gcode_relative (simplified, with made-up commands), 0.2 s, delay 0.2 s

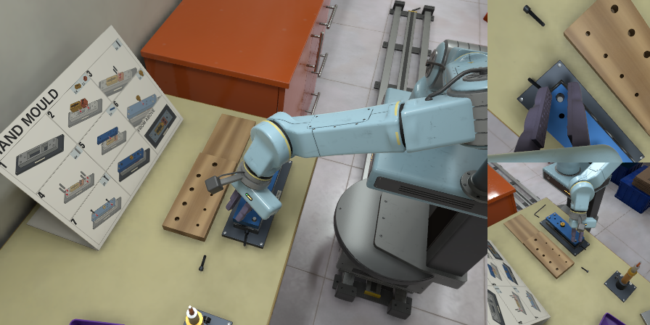R 454 451 822, 35 32 -88, 85 -50 16, 20. Camera 289 852 1520, 21 -58 -79, -95 -33 -1

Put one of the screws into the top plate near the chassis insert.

G91 G1 X6.3 Y22.6 Z-3.7 A-4.9 B3.0 C5.8 S20.3
